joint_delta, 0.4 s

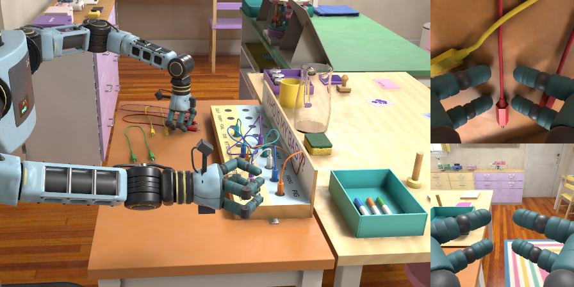R joints 110 83 -123 99 -41 -20 -137, 642 -458 226, 100 0 0, 0 -100 1, 19, tips 19 -18 109, 19 18 109, -19 18 109, -19 -18 109. L joints 87 56 -100 86 89 -78 -85, 517 324 -7, 0 0 -100, 43 90 0, 19, tips 19 18 109, 19 -18 109, -19 -18 109, -19 18 109. Torso joints 566. Base. Camera 461 -1283 696, 9 90 -42, 100 -9 2

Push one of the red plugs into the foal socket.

R499496500497501499501499t500500500i500500500m500500500r500499500 L490495499492497510497495t500496501i500505500m500505500r500496501 B500500500
